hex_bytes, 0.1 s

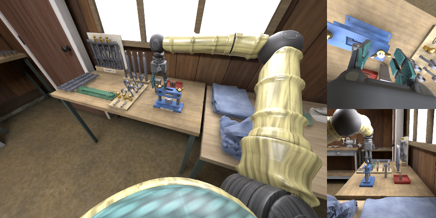R -26 356 616, 0 100 0, -97 0 26, 62. Base. Head -21 42. Camera 512, 0 67 74, 100 0 0

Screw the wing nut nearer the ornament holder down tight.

7FC7F98018028006B7CCD800800800800800
